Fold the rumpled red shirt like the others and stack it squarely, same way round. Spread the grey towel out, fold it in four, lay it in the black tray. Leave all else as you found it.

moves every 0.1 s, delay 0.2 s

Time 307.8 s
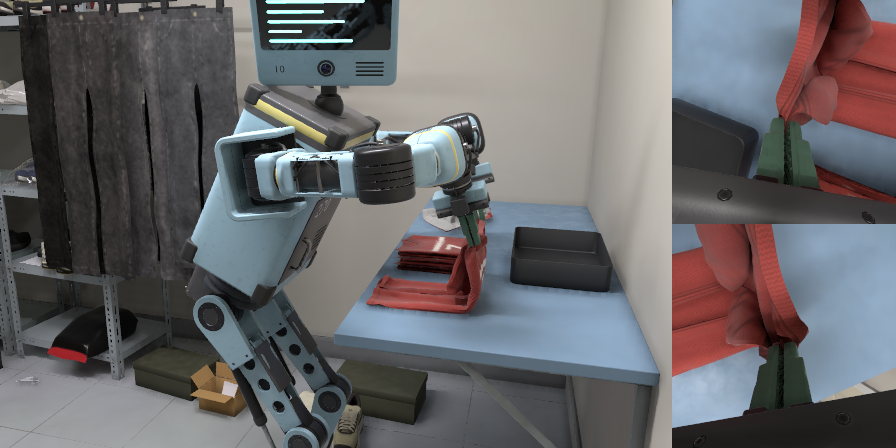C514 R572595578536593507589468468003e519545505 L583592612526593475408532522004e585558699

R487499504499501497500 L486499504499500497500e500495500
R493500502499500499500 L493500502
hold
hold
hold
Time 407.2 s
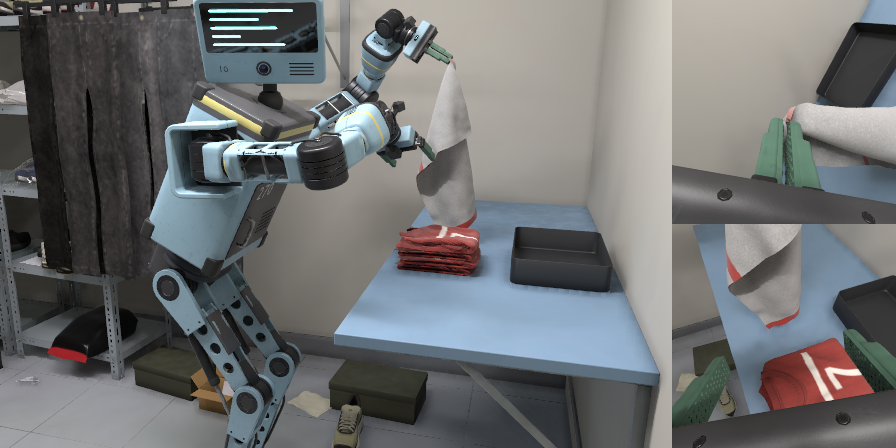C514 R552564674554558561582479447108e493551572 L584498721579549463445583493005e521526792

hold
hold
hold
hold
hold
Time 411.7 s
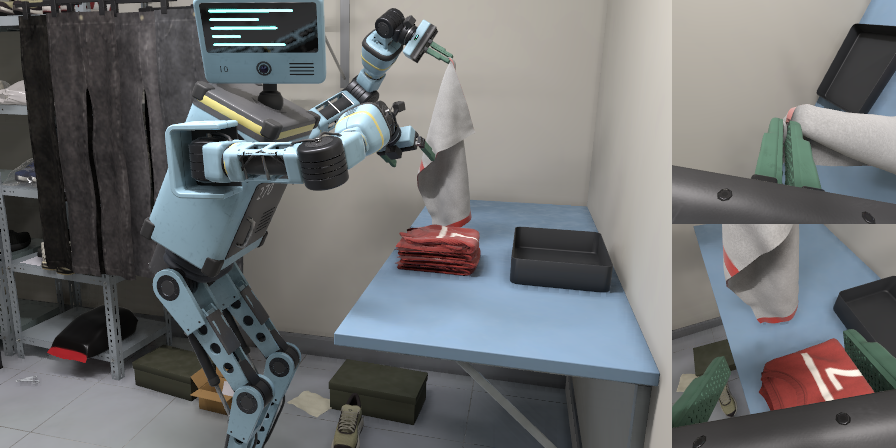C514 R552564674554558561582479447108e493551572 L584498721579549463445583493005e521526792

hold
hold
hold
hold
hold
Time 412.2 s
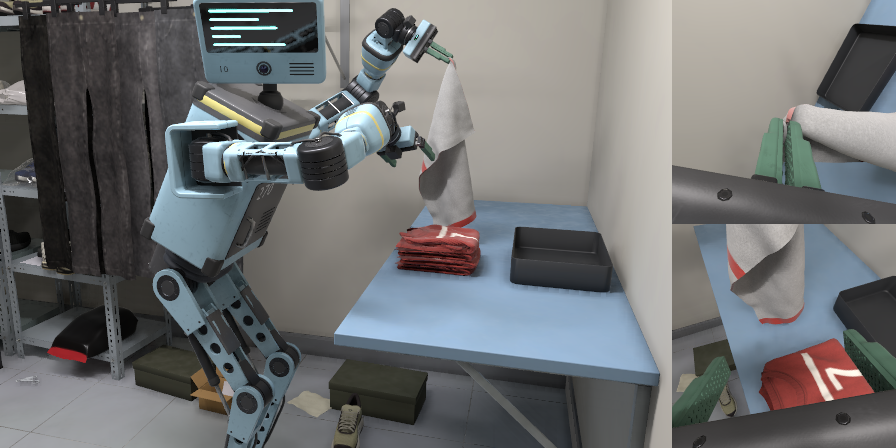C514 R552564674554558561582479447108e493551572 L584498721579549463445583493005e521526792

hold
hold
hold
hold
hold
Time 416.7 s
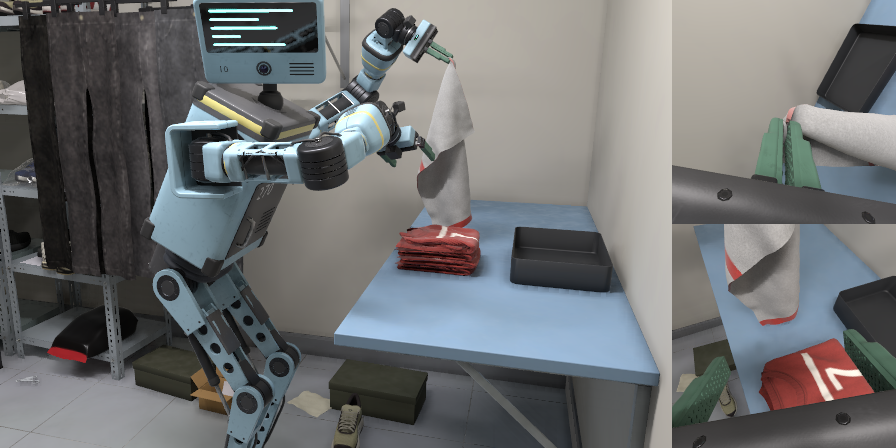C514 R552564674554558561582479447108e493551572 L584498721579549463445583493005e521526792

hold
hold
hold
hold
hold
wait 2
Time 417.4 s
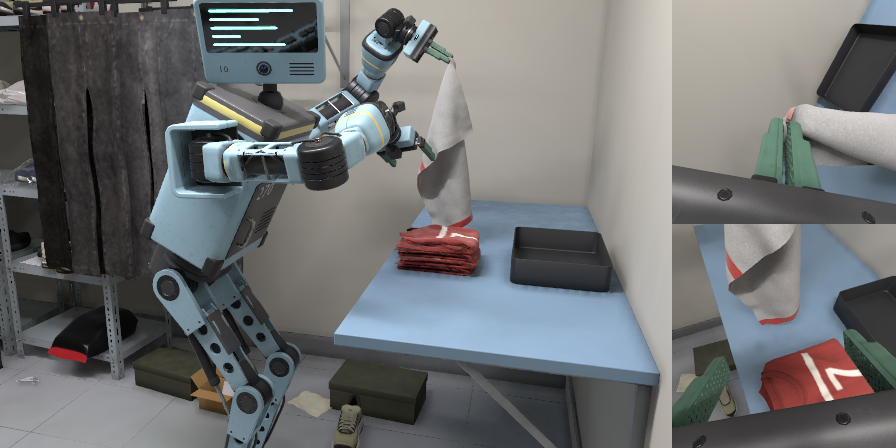C514 R552564674554558561582479447108e493551572 L584498721579549463445583493005e521526792

hold
hold
hold
hold
hold
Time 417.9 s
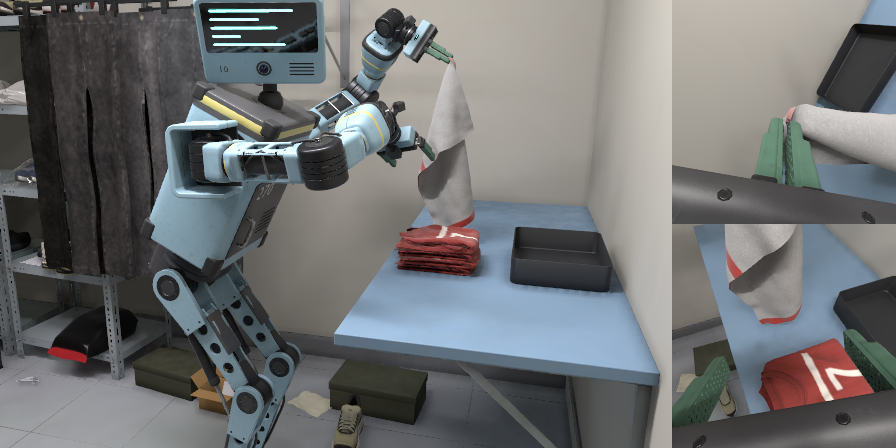C514 R552564674554558561582479447108e493551572 L584498721579549463445583493005e521526792

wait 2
R500498500 L499498500500503499500
R500496500501499500500 L499497500500506498500
R501493500502499500500 L499496500500509497500
R501492499502499501500 L499496500500512497500
R501491499502499501500 L498496500500514497500
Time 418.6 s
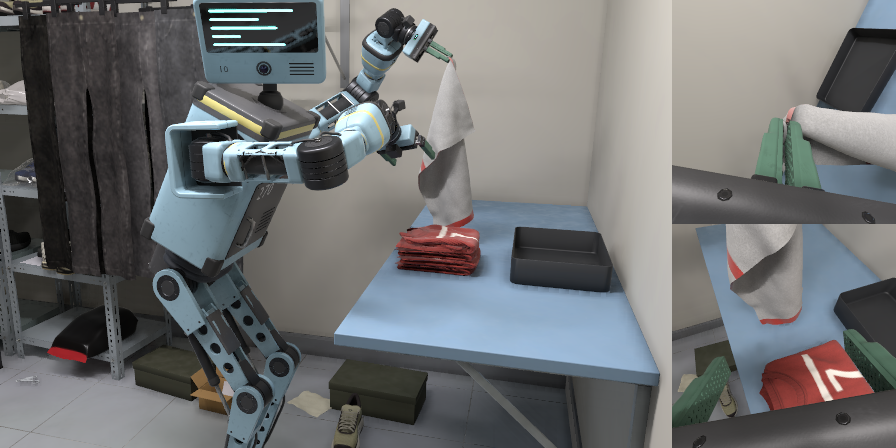C514 R552563674553558562583479448108e493550572 L584497721577548458446584497005e521527792

R501491500502498501500 L497495499500514496500
R501490500 L497496499500513496500
R501491500502499500500 L497496499500513497500e498503504
R500491500502499500500 L497496500500514497500e498501503
R501491499502498501500 L497496499500514497500
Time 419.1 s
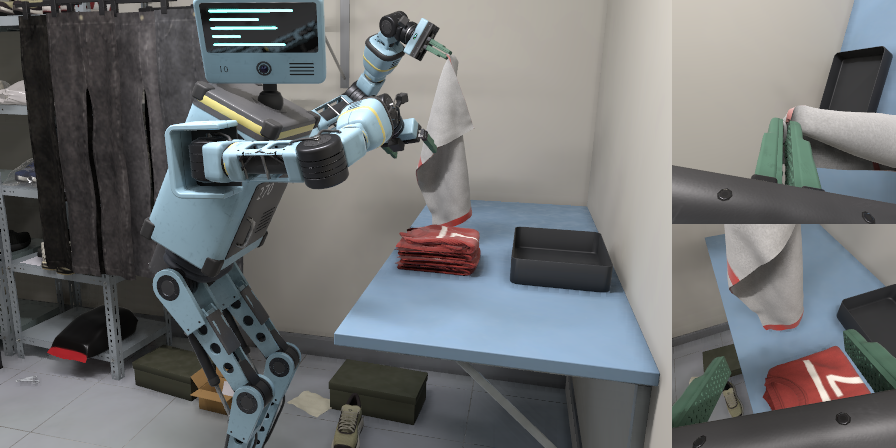C514 R553557673551556566584482449108e492549572 L583495721566543438453588511005e520531796

R501491499 L497497499500513497500
R501491500502499501500 L497496499499512497500
R500492500502499500500 L496497499499512498500
R500492500502498500500 L496497499499513498500
R500492500502498501500 L496497499499513498500
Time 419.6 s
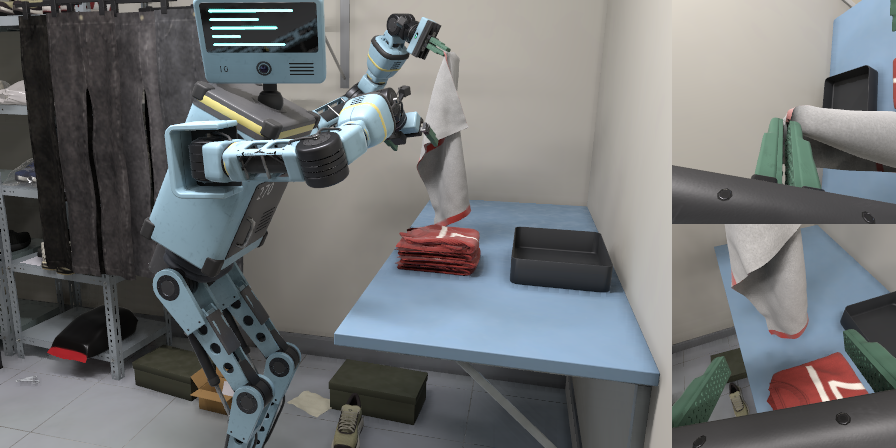C514 R553553673549554569586485451108e492549572 L581493721551540424461590521005e521533796

R501492500 L496498499499512498500
R501492500502499500500 L495498499498512498500
R500491500502498500500 L495498499498512498500
R500492500502498501500 L496498499498512498500
R500492500 L495498499498512498500
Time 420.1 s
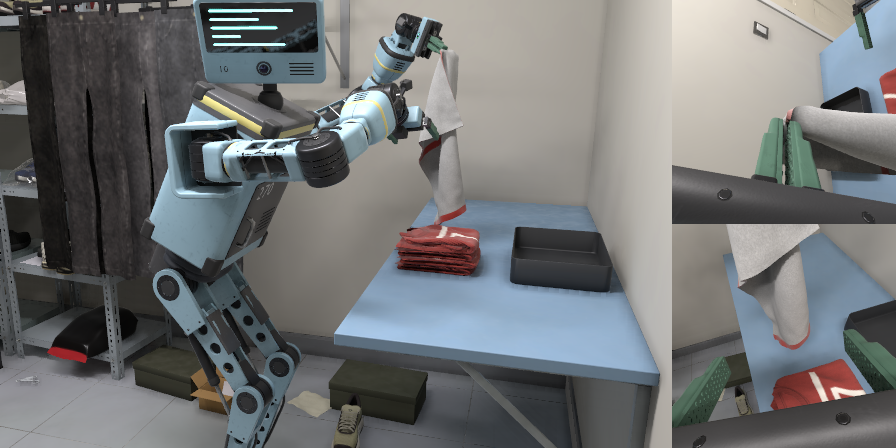C514 R553548673546552572588487453108e492549572 L578491720533536413470592526005e523534794

R500493500501499501500 L495498499497513499500
R500492500502498500500 L494498499498513499500
R500492500502498500500 L495499499498513499500e505498493
R501492499502499501500 L494498499498513500500
R500492500502499501500 L494498499498513500500
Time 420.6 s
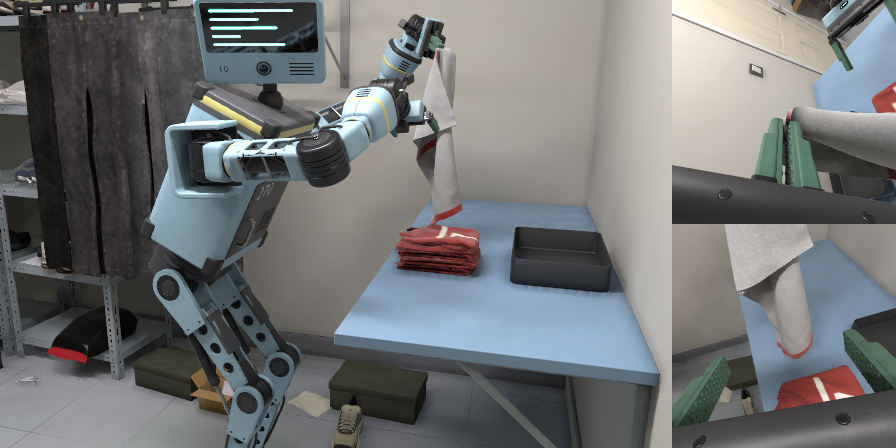C514 R553544673543550575589490456108e493548573 L576490720512531406479594528005e527535790

R500494500502498500500 L494499499498513500500
R500493500502498500500 L494499499497513500500
R500492500502498501500 L494499499497514500500
R500492500 L493499500498514500500
R500493500502499500500 L493499500498513501500
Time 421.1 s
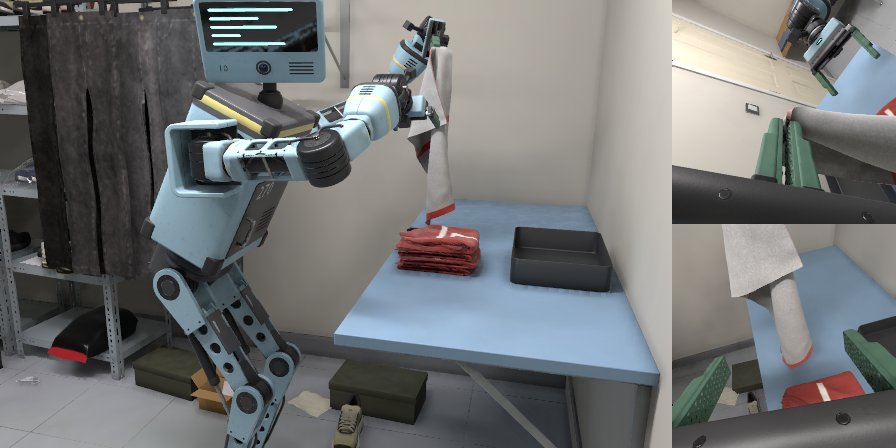C514 R553540673540548578590492458108e493548573 L573490719491527404485595528005e530534785

R500494500502499500500 L494499499498511501500
R500496500 L496500499498508500500
R500498500500499500500 L498500500499504500500
hold
hold
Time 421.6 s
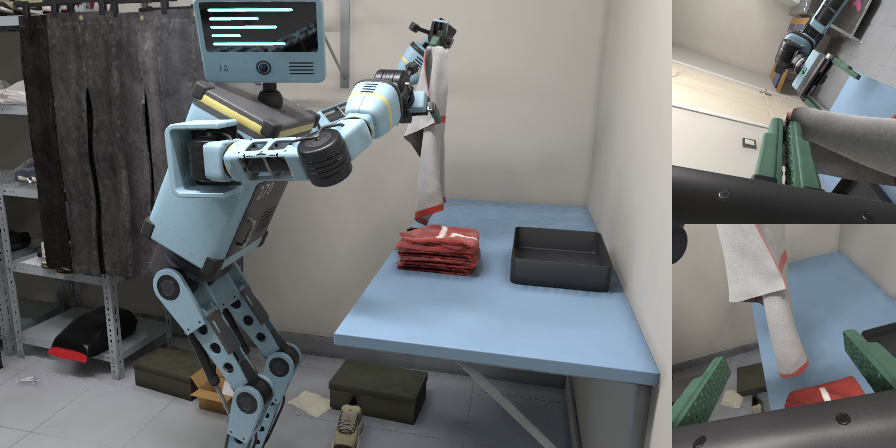C514 R553537673539546580591493460108e494548574 L570489719471524407490596528005e534533778

hold
hold
hold
hold
hold
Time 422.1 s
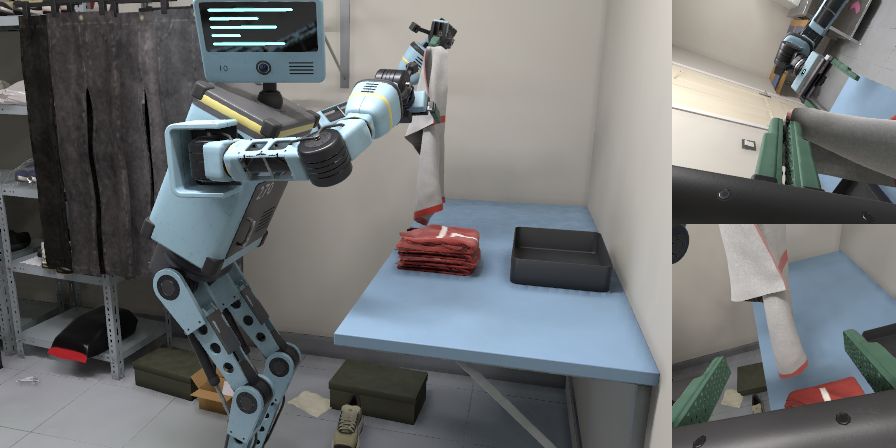C514 R553537673538546580591493460108e494548574 L570489719471524407490596528005e534533777

hold
hold
hold
hold
hold
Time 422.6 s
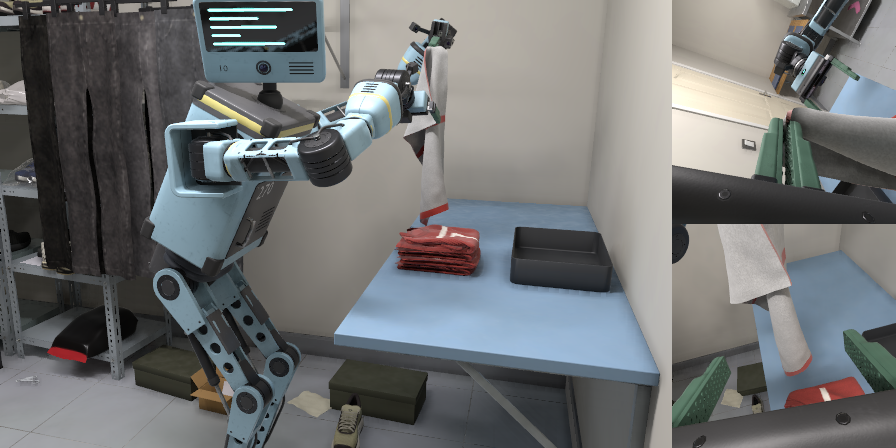C514 R553537673538546580591493460108e494548574 L570489719471524407490596528005e534533778

hold
hold
hold
hold
hold
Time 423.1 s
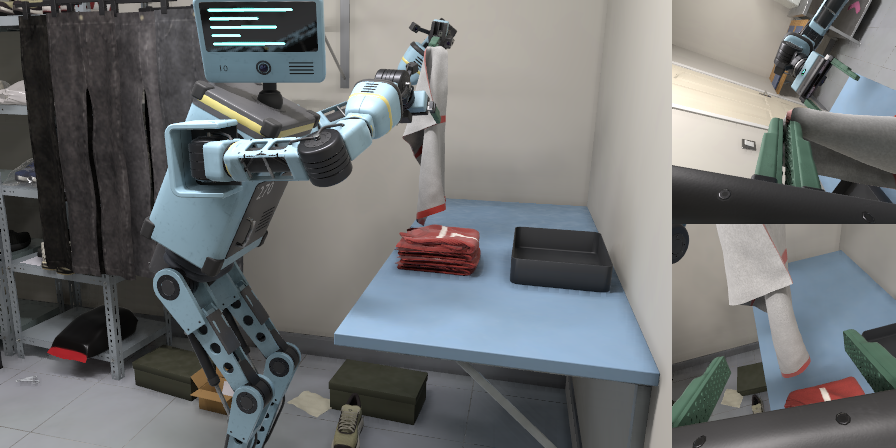C514 R553537673538546580591493460108e494548574 L570489719471524407490596528005e534533778

hold
hold
hold
hold
hold
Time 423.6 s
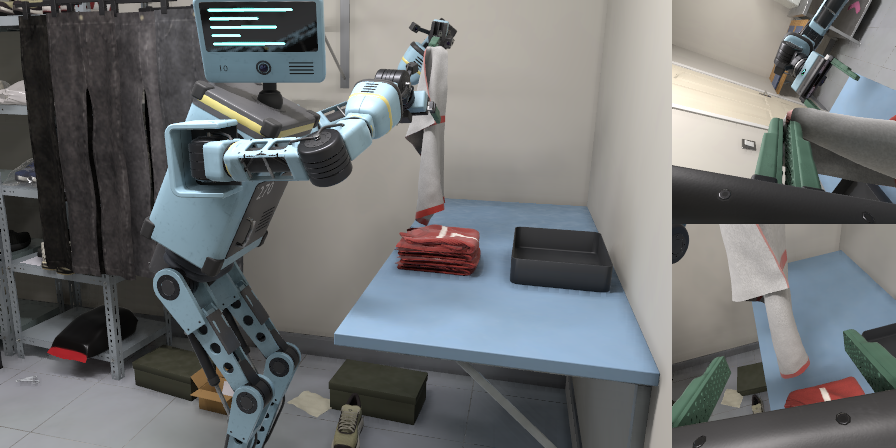C514 R553537673538546580591493460108e494548574 L570489719471524407490596528005e534533778

hold
hold
hold
hold
hold
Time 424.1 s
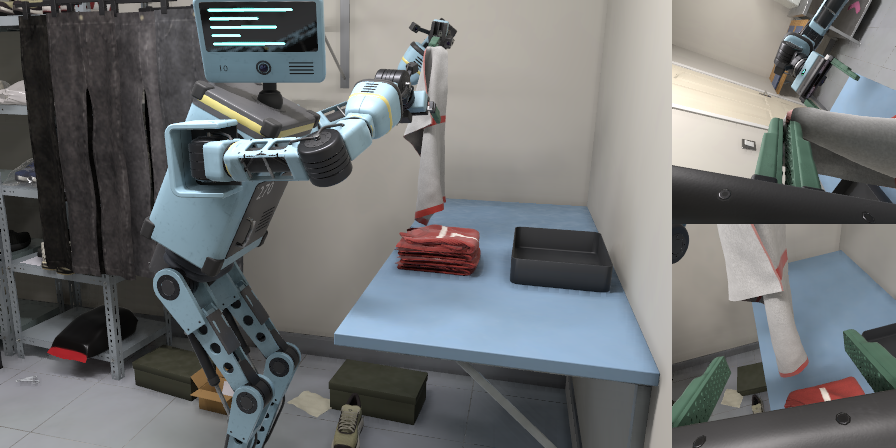C514 R553537673538546580591493460108e494548574 L570489719471524407490596528005e534533778

hold
hold
hold
hold
hold
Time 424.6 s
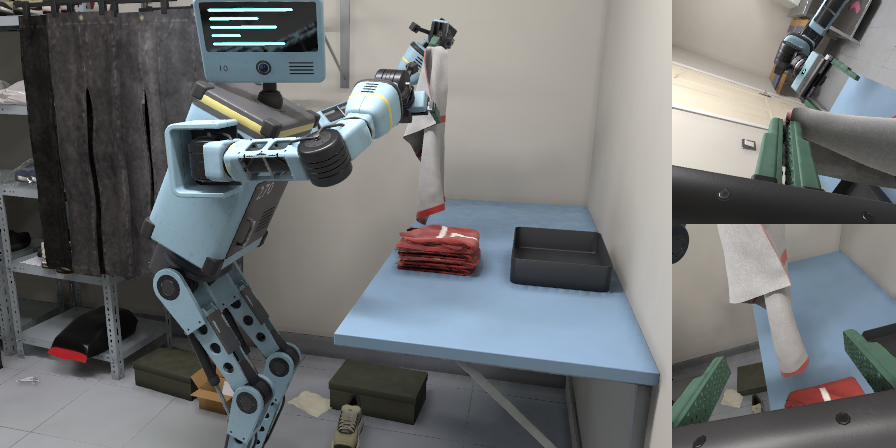C514 R553537673538546580591493460108e494548574 L570489719471524407490596528005e534533778

hold
hold
hold
hold
hold
hold
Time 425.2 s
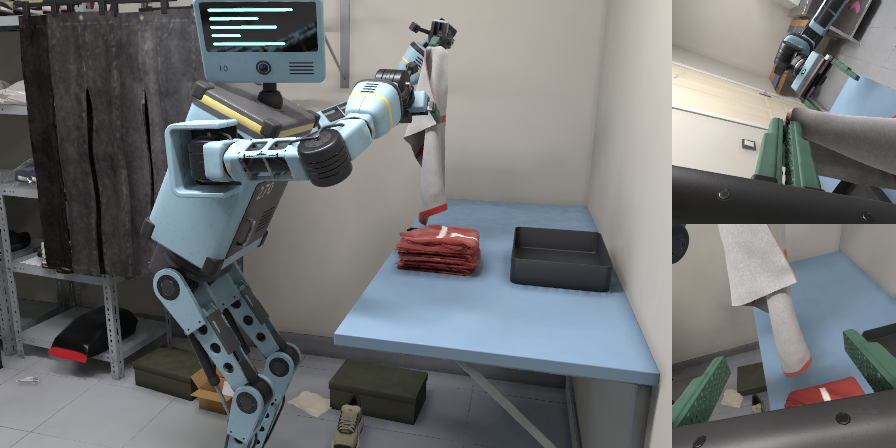C514 R553537673538546580591493460108e494548574 L570489719471524407490596528005e534533778

hold
hold
hold
hold
hold
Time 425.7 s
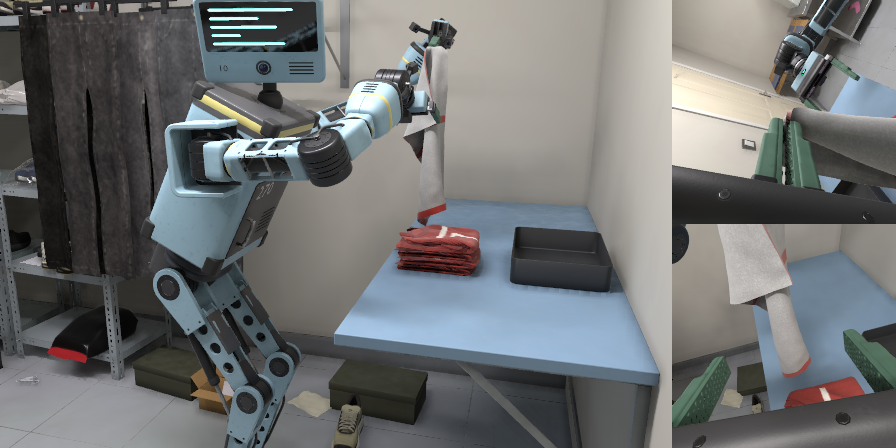C514 R553537673538546580591493460108e494548574 L570489719471524407490596528005e534533778

hold
hold
hold
hold
hold
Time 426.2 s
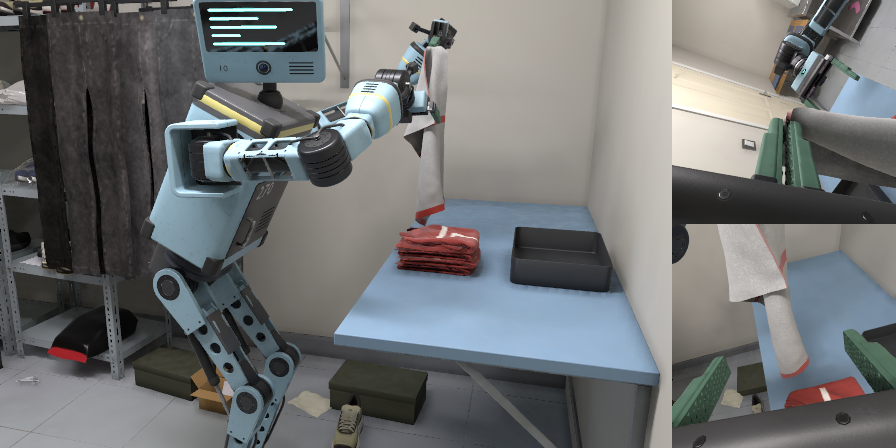C514 R553537673538546580591493460108e494548574 L570489719471524407490596528005e534533778

hold
hold
hold
hold
R502500504500499501500
R505499508500498502500
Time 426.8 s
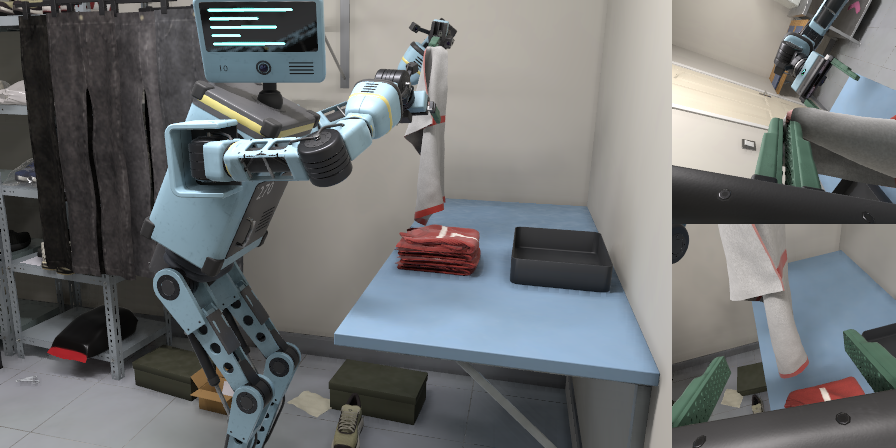C514 R553537673538546580591493460108e494548574 L570489719471524407490596528005e534533778

R508498511501496502500e508497513
R510498514501495502496
R511499515501495503500
R511498516501495503500
R511498515501495503500
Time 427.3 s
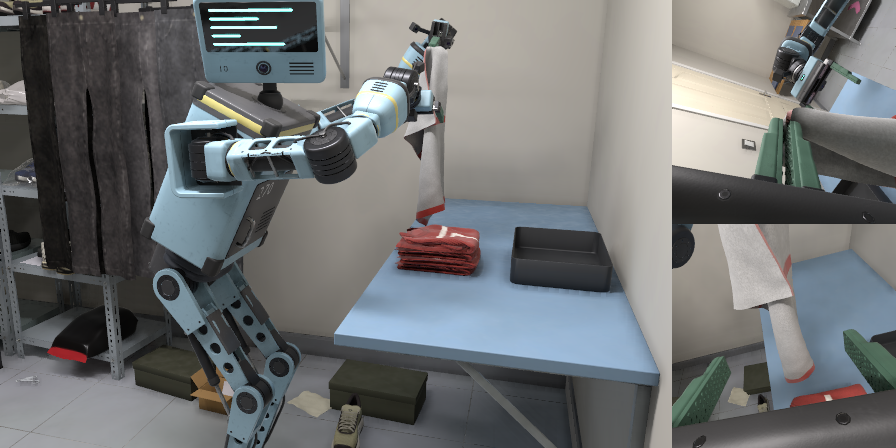C514 R557536678531547583594497466104e498547582 L570489719471524407490596528005e534533777

R510498515500495503496
R509499512500496502500
R506499508501497501500
R503499504
hold
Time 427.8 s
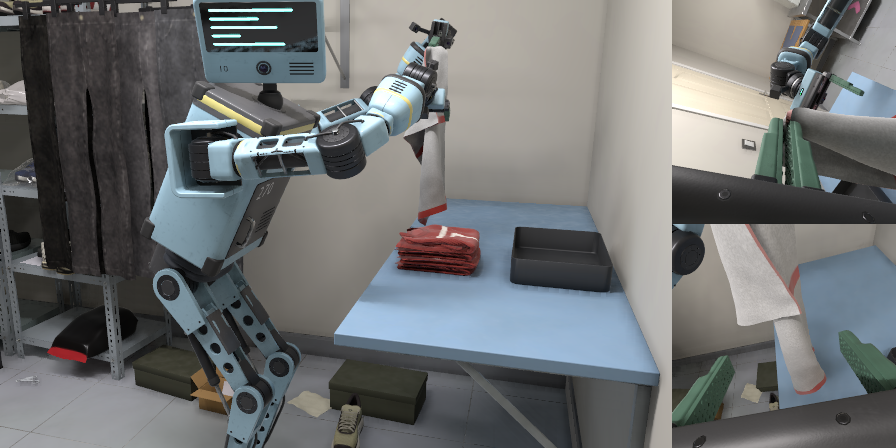C514 R563535686521547586597502475100e503547593 L570489719471524407490596528005e534533777

hold
hold
hold
hold
hold
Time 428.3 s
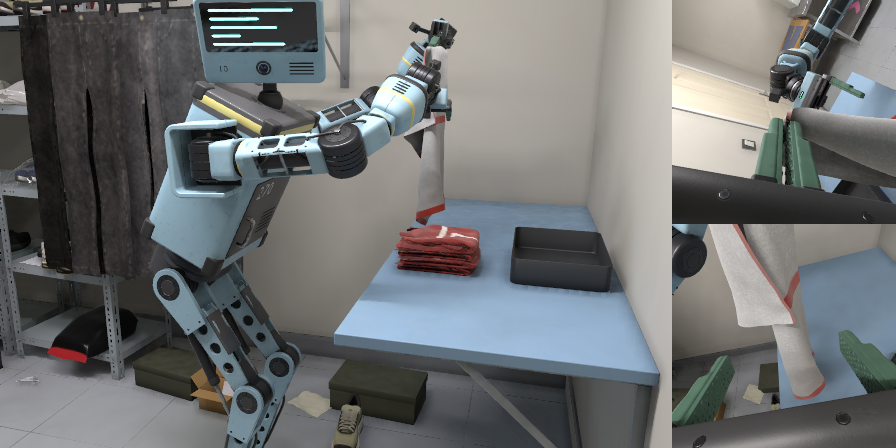C514 R563535687520547586597503476100e503547593 L570489719471524407490596528005e534533777

hold
hold
hold
hold
hold
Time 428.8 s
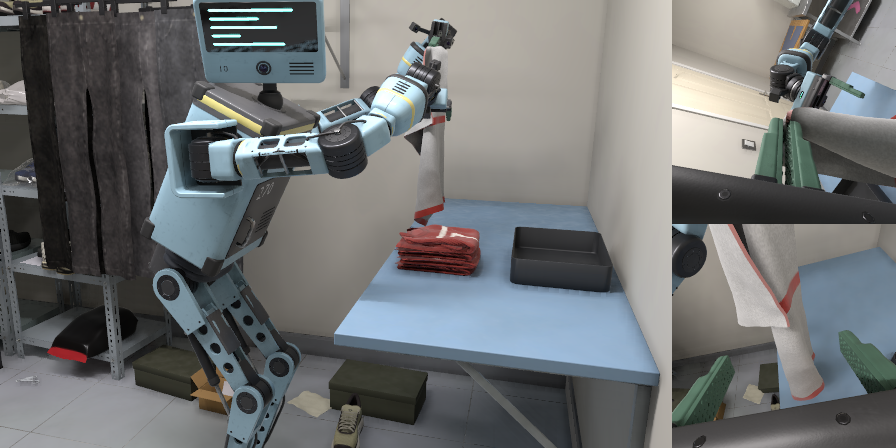C514 R563535687521547586597503475100e503547593 L570489719471524407490596528005e534533777

hold
hold
hold
hold
hold
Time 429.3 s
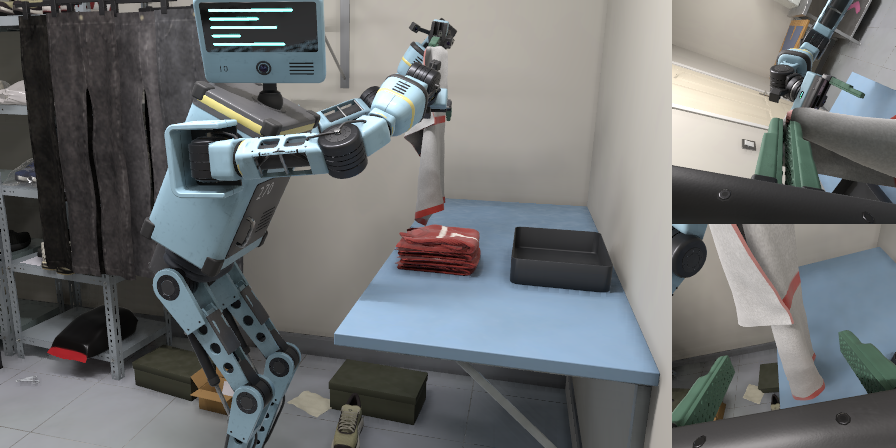C514 R563535687521547586597503475100e503547593 L570489719471524407490596528005e534533777

hold
hold
hold
hold
hold
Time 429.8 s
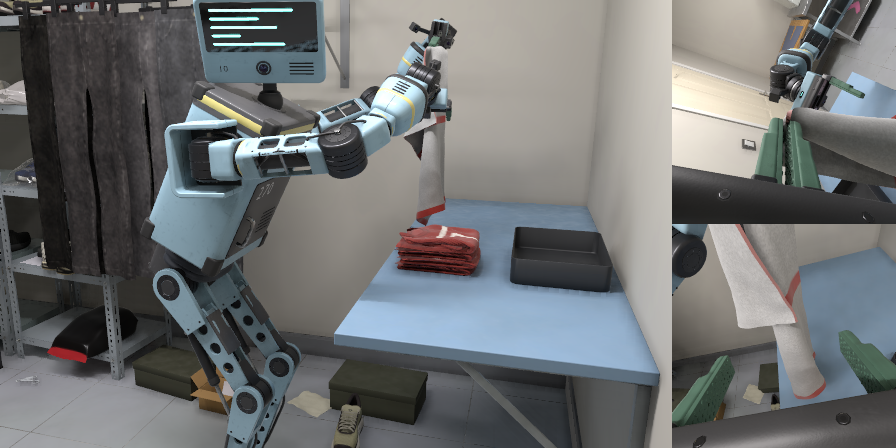C514 R563535687521547586597503475100e503547593 L570489719471524407490596528005e534533777

hold
hold
hold
hold
hold
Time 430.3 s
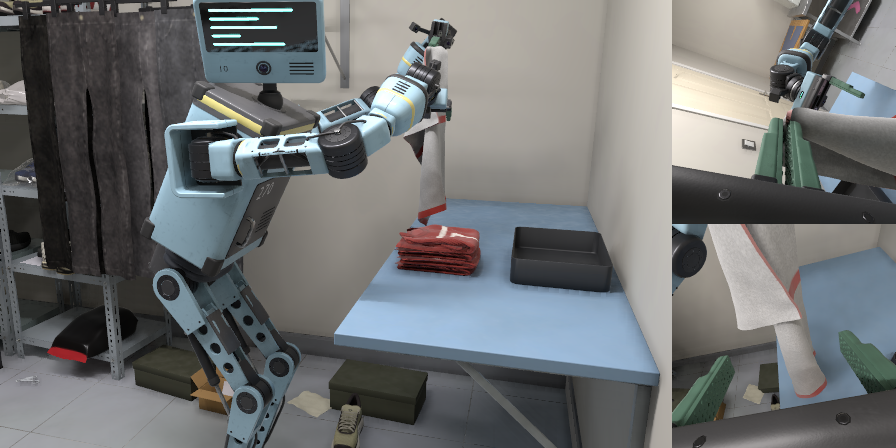C514 R563535687521547586597503475100e503547593 L570489719471524407490596528005e534533777

hold
hold
hold
hold
hold
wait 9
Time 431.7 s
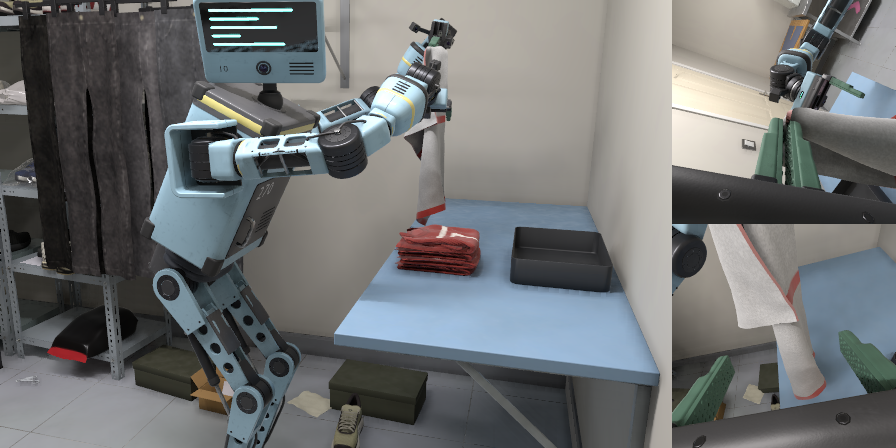C514 R563535687521547586597503475100e503547593 L570489719471524407490596528005e534533777

hold
hold
hold
hold
hold
